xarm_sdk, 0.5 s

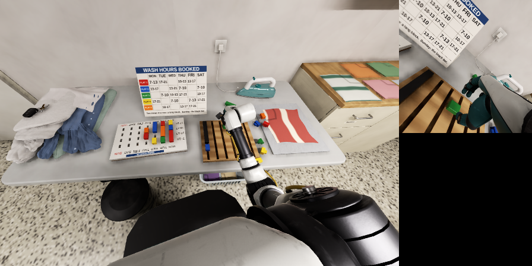R 521 -338 836, 8 -5 -100, 98 -17 9, 43, tips 15 18 124, 24 76 125, 6 76 125, -10 40 66, -22 39 59. Base. Head -17 52. Camera 86 -26 1419, 55 -18 -81, -30 -95 1
arm.set_servo_cartesian([520.6, -337.8, 836.3, 174.8, 1.8, 79.8])
arm.set_gripper_position(383)
arm.move_thumb(14.8, 17.6, 124.2)
arm.move_index(23.8, 76.0, 125.1)
arm.move_middle(6.5, 75.7, 125.1)
arm.move_ring(-9.8, 40.2, 66.0)
arm.move_little(-21.6, 39.3, 59.1)
base.move(0.0, 0.0, 0.0)
head.move(-17.3, 51.7)

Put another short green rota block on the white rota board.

arm.set_servo_cartesian([521.9, -338.1, 836.0, 174.5, -0.1, 76.6])
arm.set_gripper_position(380)
arm.move_thumb(14.9, 17.5, 124.2)
arm.move_index(23.7, 76.1, 125.1)
arm.move_middle(6.4, 75.2, 125.0)
arm.move_ring(-9.9, 40.4, 65.7)
arm.move_little(-21.4, 39.3, 59.1)
head.move(-17.2, 51.5)
